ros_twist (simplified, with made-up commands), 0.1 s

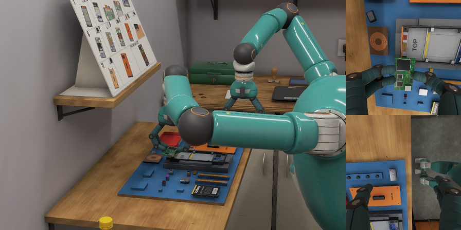R 324 -146 986, 0 1 -100, -100 0 0, 126, tips 0 -75 146, 12 74 147, -12 74 147. L 508 109 967, 8 0 -100, -100 0 -8, 30, tips 0 26 130, 12 -21 130, -12 -22 130. Base. Camera 89 1681 1602, 24 -92 -30, -97 -25 -2

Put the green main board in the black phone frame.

right_twist: {linear: {x: 0.000, y: 0.000, z: 0.000}, angular: {x: 0.00, y: 0.00, z: 0.00}}
right_gripper: {position: 0.126}
right_thumb: {thumb_x: 0.000, thumb_y: 0.000, thumb_z: 0.000}
right_index: {index_x: 0.000, index_y: 0.000, index_z: 0.000}
right_middle: {middle_x: 0.000, middle_y: 0.000, middle_z: 0.000}
left_twist: {linear: {x: -0.058, y: -0.154, z: -0.035}, angular: {x: 0.04, y: -0.01, z: 0.00}}
left_gripper: {position: 0.015}
left_thumb: {thumb_x: 0.000, thumb_y: -0.009, thumb_z: -0.006}
left_index: {index_x: 0.000, index_y: 0.000, index_z: 0.000}
left_middle: {middle_x: 0.000, middle_y: 0.000, middle_z: 0.000}
cmd_vel: {linear: {x: 0.000, y: 0.000}, angular: {z: 0.00}}
